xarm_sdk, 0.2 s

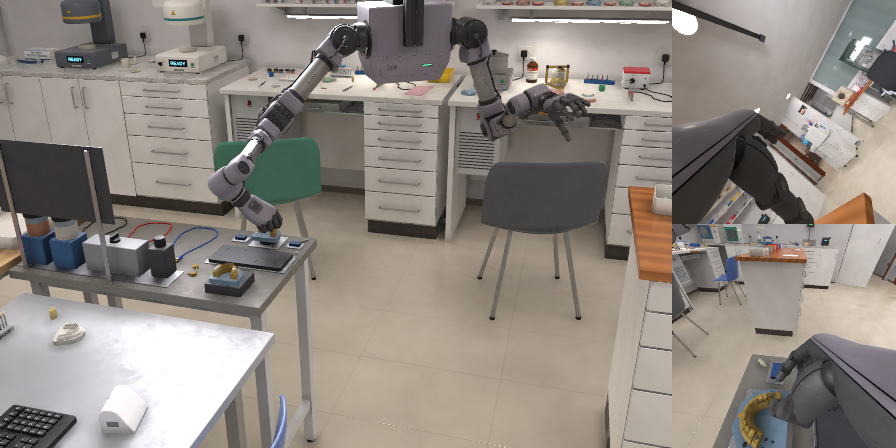R 333 -530 71, -46 26 -85, 65 75 -12, 12, tips 15 27 124, 22 65 126, 5 44 74, -11 40 66, -27 38 59. L 558 338 376, 80 19 -57, -60 25 -76, 96, tips 15 12 123, 26 -105 124, 5 -106 125, -16 -106 122, -40 -102 103. Base. Camera 2348 -721 958, -90 18 -40, 21 98 -3
right.set_servo_cartesian([333.2, -530.1, 71.1, -171.6, -31.2, 134.9])
right.set_gripper_position(110)
right.move_thumb(15.5, 27.0, 124.1)
right.move_index(22.1, 65.2, 125.7)
right.move_middle(5.0, 43.6, 74.1)
right.move_ring(-11.3, 40.2, 65.9)
right.move_little(-27.0, 37.5, 59.3)
left.set_servo_cartesian([558.2, 337.6, 376.1, -127.1, 18.2, -90.0])
left.set_gripper_position(850)
left.move_thumb(15.0, 12.0, 123.1)
left.move_index(25.9, -105.4, 124.4)
left.move_middle(5.0, -106.2, 125.3)
left.move_ring(-16.1, -106.3, 121.7)
left.move_little(-39.7, -102.0, 103.2)
base.move(0.0, 0.0, 0.0)

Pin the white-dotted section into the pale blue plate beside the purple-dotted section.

right.set_servo_cartesian([333.9, -530.1, 71.2, -171.7, -31.2, 134.9])
right.move_thumb(15.5, 26.8, 124.1)
right.move_index(22.2, 65.8, 125.7)
right.move_middle(5.0, 43.5, 74.0)
right.move_ring(-11.4, 40.4, 65.9)
right.move_little(-27.0, 37.5, 59.4)
left.set_servo_cartesian([558.7, 337.5, 376.4, -127.1, 18.2, -90.0])
base.move(17.9, 1.2, -1.2)
